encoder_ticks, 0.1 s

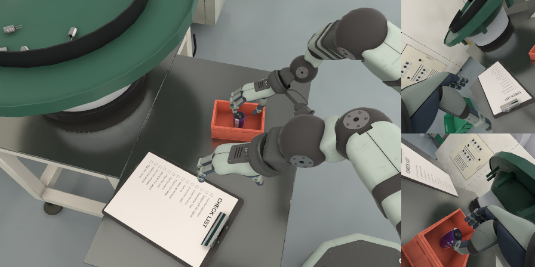R joints 118 9 -41 102 -66 25 -40, 538 -328 90, 25 9 -96, 90 33 27, 47, tips 13 9 104, 18 69 105, 3 69 105, -11 70 102. L joints 150 1 58 93 57 -21 2, 507 -6 333, 0 0 -100, -100 0 0, 81, tips 13 10 103, 18 -89 104, 3 -89 105, -11 -90 102. Torso joints 553. Camera 459 278 920, 18 -51 -84, -96 -28 -4
3390,2150,1582,3208,1300,2329,1596,47,13,9,104,18,69,105,3,69,105,-11,70,102,3750,2064,2705,3111,2699,1813,2066,81,13,10,103,18,-89,104,3,-89,105,-11,-90,102,553

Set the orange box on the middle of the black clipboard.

3409,2169,1557,3279,1251,2324,1513,48,13,9,104,18,69,105,3,70,105,-11,70,102,3749,2063,2705,3110,2699,1813,2065,81,13,10,103,18,-89,104,3,-89,105,-11,-90,102,552
